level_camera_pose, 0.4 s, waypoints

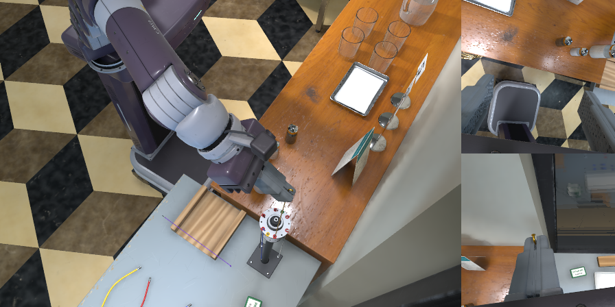R 68 558 216, 65 70 -29, -41 0 -91, 1. L 171 727 885, 12 91 -39, -49 -28 -82, 94. Base. Camera 1170, -2 89 45, 100 2 0
R517640304565570471459500409001 L543682471512591461451472418094 B500500500

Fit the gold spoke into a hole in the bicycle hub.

R517642304 B500500501
